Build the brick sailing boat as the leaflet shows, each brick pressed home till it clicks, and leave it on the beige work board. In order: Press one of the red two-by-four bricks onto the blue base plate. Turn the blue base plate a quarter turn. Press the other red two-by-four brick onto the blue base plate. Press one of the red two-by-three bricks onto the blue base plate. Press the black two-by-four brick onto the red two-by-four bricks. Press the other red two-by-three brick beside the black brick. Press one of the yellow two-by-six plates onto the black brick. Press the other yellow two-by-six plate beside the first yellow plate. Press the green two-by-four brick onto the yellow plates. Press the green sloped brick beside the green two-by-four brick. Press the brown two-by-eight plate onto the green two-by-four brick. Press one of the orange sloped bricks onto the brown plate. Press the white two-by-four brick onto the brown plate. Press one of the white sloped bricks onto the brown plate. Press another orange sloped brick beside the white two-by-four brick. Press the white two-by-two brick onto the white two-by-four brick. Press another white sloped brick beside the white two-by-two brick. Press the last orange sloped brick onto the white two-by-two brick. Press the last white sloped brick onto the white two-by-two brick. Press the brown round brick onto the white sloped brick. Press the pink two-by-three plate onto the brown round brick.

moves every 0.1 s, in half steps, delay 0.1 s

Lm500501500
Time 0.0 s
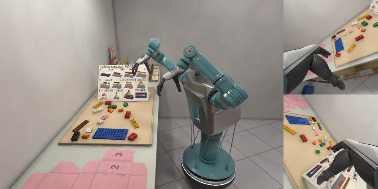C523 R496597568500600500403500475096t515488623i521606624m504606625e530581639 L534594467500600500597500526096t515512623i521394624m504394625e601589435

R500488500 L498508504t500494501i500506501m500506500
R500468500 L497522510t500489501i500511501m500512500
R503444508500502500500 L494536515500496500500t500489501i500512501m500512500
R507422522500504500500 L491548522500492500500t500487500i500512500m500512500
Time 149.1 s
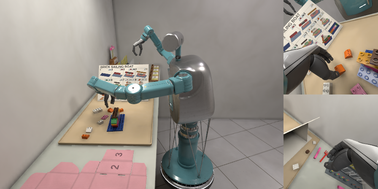C523 R487576651501600500402501521017t515531624i521563625m504562625e546576688 L436641532500600500456500410044t515483625i521424626m504423626e485601482

L499542498
L500546497
L499536498t500496500i500504500m500503500
L500528500t500494500i500506500m500506500
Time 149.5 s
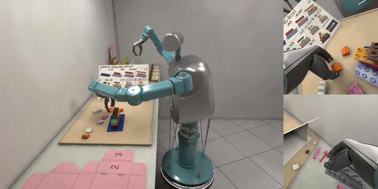C523 R487576651501600500402501521017t515531624i521563625m504562625e546576688 L436648532500600500456500410044t515483625i521424626m504423626e485606482

L500520500t500494500i500506500
Lt500494500i500506500m500506500
L500504500t500495500i500506500m500506500
Lt500494500i500506500m500506500
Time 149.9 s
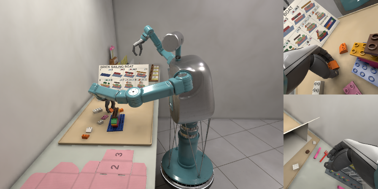C523 R487576651501600500402501521017t515531624i521563625m504562625e546576688 L436652532500600500456500410031t516477625i521431626m504430626e486607482

L500502500t500498499i500502499m500506499
Lt500492498i500504499m500501499
Lt500486497i500507498m500502499
Lt501481495i500510497m500503498
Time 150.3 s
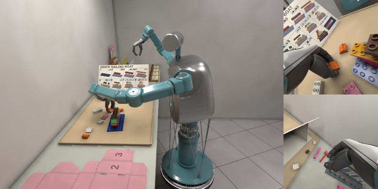C523 R487576651501600500402501521017t515531624i521563625m504562625e546576688 L436652532500600500456500410029t516477625i521434626m504433626e486607482

L500498500500498500500m500504498
L500484500500492500500t501483496m500505498
L502468499500484500500i499511497m500506498
L504466495500474500500
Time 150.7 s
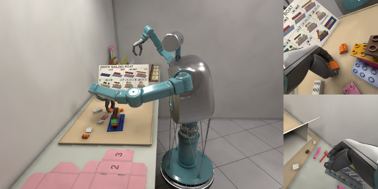C523 R487577651501600500402501521017t515531624i521563625m504562625e546576688 L436650532500600500460500408027t515475624i521433625m504432625e486606480

L505472491500466500500e516492445
L506476488500462500500
L507476487502460499500
L511478484502460499500
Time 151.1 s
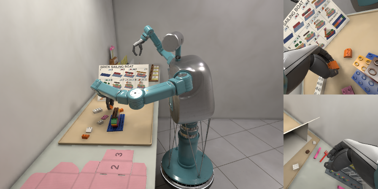C523 R487576651501600500402501521017t515531624i521563625m504562625e546576688 L437643530500600499484499401027t515475625i521434625m504433625e490605468

L511480481500462500500
L509480483500462500500
L509482483502462499500
L511482481502462499500
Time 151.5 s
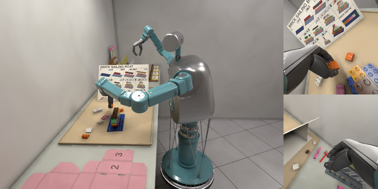C523 R487576651501600500402501521017t515531624i521563625m504562625e546576688 L440639526500600500513500401027t515475625i521434625m504433625e495604458

L511482481500462500500
L511482481500462500500
L511484481500460500500e524482466
L511484481500460500500
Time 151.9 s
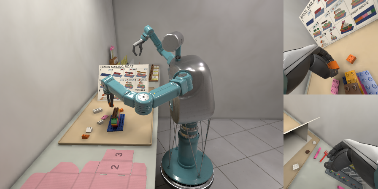C523 R487576651501600500402501521017t515531624i521563625m504562625e546576688 L442635522500600500541500409027t515475625i521434625m504433625e501601450

L513482480500462500500
L513484480502462499500
L511484479502462499500
L511484481500462500500
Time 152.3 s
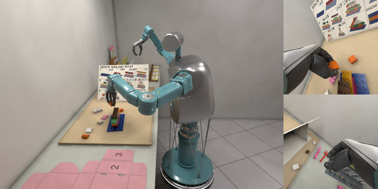C523 R487576651501600500402501521017t515531624i521563625m504562625e546576688 L445632518500600500566500424027t515475625i521434625m504433625e505599444

L511486481499460498500
L513486480499460498500
L513486480500462500500
L513486480500462500500
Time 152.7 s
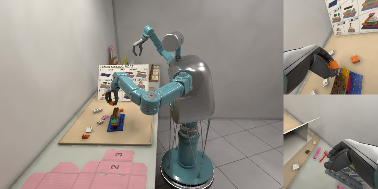C523 R487576651501600500402501521017t515531624i521563625m504562625e546576688 L447628513500600500585500447027t515475625i521434625m504433625e508597442

L511486479500462500500
L513488477500462500500
L513492477500460500500
L514496479499460498500e502486499
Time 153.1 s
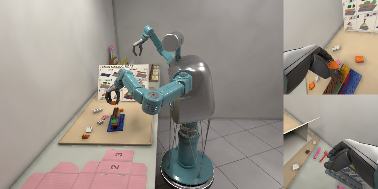C523 R487576651501600500402501521017t515531624i521563625m504562625e546576688 L450626509499600500596501473027t515475625i521434625m504433625e510595440

L513504480499462498500
L509514485500468500500
L504522492500474500500
L500514497500486500500
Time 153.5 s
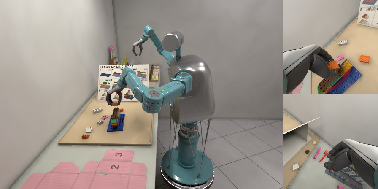C523 R487576651501600500402501521017t515531624i521563625m504562625e546576688 L452628505500600500600500499027t515475625i521434625m504433625e509595441

hold
hold
L500510503498498501500
L499518506500496503500
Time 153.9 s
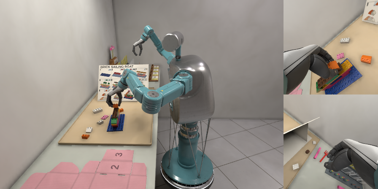C523 R487576651501600500402501521017t515531624i521563625m504562625e546576688 L452629505499600500600501503027t515475625i521434625m504433625e509595441

L501518504498496501500
L501512502
L500506500
hold
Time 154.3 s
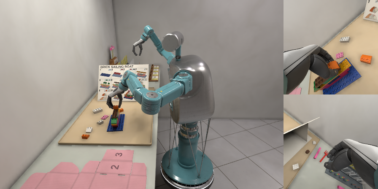C523 R487576651501600500402501521017t515531624i521563625m504562625e546576688 L452632505499600499600502506027t515475625i521434625m504433625e508596442

L500502500
hold
L500504500t503480494i500513496m500507498
L503516500t504468488i499521493m500511496
L504528499t505459482i499527489m501514494
L504528499
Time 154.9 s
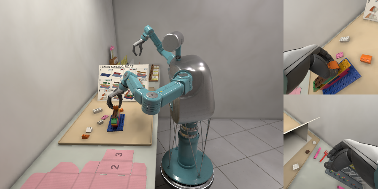C523 R487576651500600500402500521017t515531624i521563625m504562625e546576688 L452633505498600499600502506026t515474624i521434625m504433625e509597441

L502522499
L500512500
L498502501m500514495
L498496501
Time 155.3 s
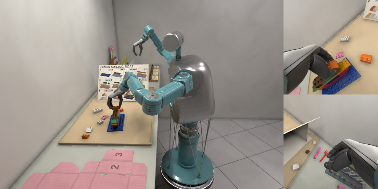C523 R487577651501600500402501521017t515531624i521563625m504562625e546576688 L452633505498600499600502506025t516473624i522434625m505433625e508597441

L498492501
L498492501
L500494500
hold
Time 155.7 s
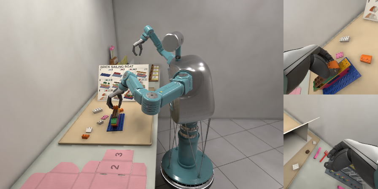C523 R487576651501600500402501521017t515531624i521563625m504562625e546576688 L452632506499600499600501506025t515473624i522434625m504433625e508597442

hold
L500504500t503469488i499521493m500511496
L500506500t501489497i499507498m500504499
Lt500501500i500499500m500499500
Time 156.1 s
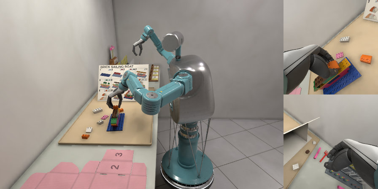C523 R487576651501600500402501521017t515531624i521563625m504562625e546576688 L452632505499600499600501506026t515474624i522434625m504433625e508597442

L500498500
L500484500500502500500i500499500m500499500
L498464501500508500500t500500499i500499500m500499500
L494446505500518500500t500504500i500496500m500495500
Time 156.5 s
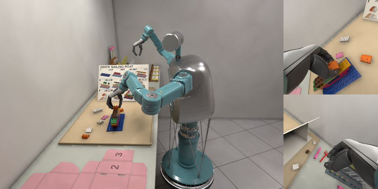C523 R487576651501600500402501521017t515531624i521563625m504562625e546576688 L452630505499600499600502504030t515476625i522432626m504431626e508596442

L486438511500528500500t500509500i500490500m500491500
L467454523502534499500t500507500i500493500m500493500e485480514
L450478533502536499500m500497500e475486524
L444504538500536500500i499500500
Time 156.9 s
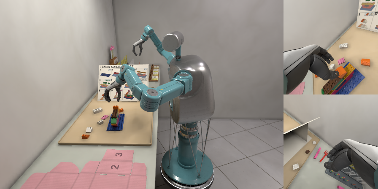C523 R487576651501600500402501521017t515531624i521563625m504562625e546576688 L447620509499600499599501483045t515483624i522424626m504423626e505592444

L444524538501534502500
L445534537501534502500t500499500
L446538534500536500500
L447540536500536500500
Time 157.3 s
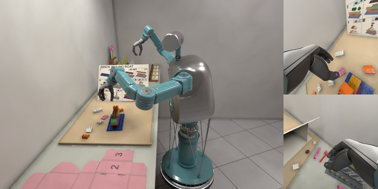C523 R487576651501600500402501521017t515531624i521563625m504562625e546576688 L435625517499600500591501458044t515483624i521424626m504423626e499595452

L447538536500534500500
L445538537500534500500
L445536537501534502500
L450536533501534502500
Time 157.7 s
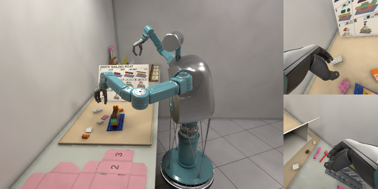C523 R487576651501600500402501521017t515531624i521563625m504562625e546576688 L423633525500600500577500436044t515482624i521424626m504423626e492600463

L453534531500530500500
L462526526498522501500
L473520518498516501500
L486510508
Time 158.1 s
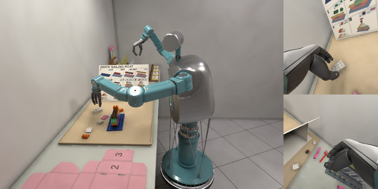C523 R487577651501600500402501521017t515531624i521563625m504562625e546576688 L414639532501600500562500422044t515482624i521424626m504423626e487602476

hold
hold
hold
L499522498
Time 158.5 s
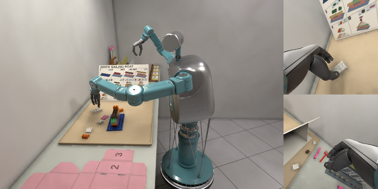C523 R487576651501600500402501521017t515531624i521563625m504562625e546576688 L413640532500600500561500420044t515482624i521424626m504423626e487602476

L499542498
L498544501
L498536501t500498501i500504500m500504500
L500528500t500495501i500506500m500506500
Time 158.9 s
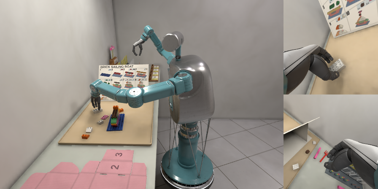C523 R487576651501600500402501521017t515531624i521563625m504562625e546576688 L413648532500600500561500421044t515482624i521424626m504424626e487606477

L500522500t500495500i500506500
L500510500t500494500i500506500m500506500
Lt500494500i500506500m500506500
L500500500t500495500i500506500m500506500
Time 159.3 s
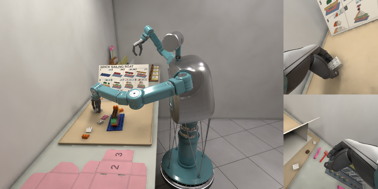C523 R487576651501600500402501521017t515531624i521563625m504562625e546576688 L413651532500600500561500420031t515477625i521431626m504431626e487607477

Lt500498499i500502499m500501499
Lt500493498i500505499m500502499
Lt501487497i500507498m500503498
Lt501484496i500510497m500505498
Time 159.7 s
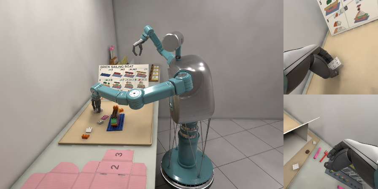C523 R487576651501600500402501521017t515531624i521563625m504562625e546576688 L413651532500600500561500421028t515476625i521433626m504432625e487607477

L502496499
L505476496501494502500t501484496m500506498e499482483
L510452490501486502500
L526442472500476500500
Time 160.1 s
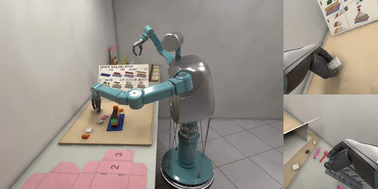C523 R487577651501600500402501521017t515531624i521563625m504562625e546576688 L413648532499600500563500423027t515475624i521434625m504433625e488604473

L543444457499468498500
L553450447500462500500
L559456445502460499500
L562462442502460499500
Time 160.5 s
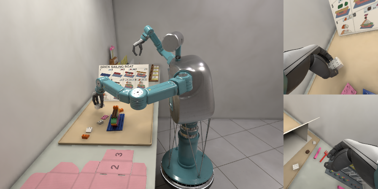C523 R487576651501600500402501521017t515531624i521563625m504562625e546576688 L423636522499600500580501440027t515475624i521434625m504433625e495600457

L562462442500462497500
L560464441499462498500
L559464442499462498500
L560464444502460499500
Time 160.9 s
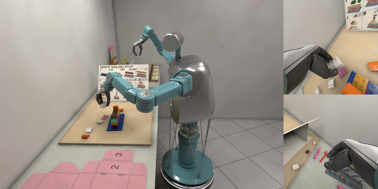C523 R487576651501600500402501521017t515531624i521563625m504562625e546576688 L436629510499600500594501466027t515475624i521434625m504433625e505596445

L560464444502462499500
L556472444499464498500
L551482451499468498500
L536500468500478497500
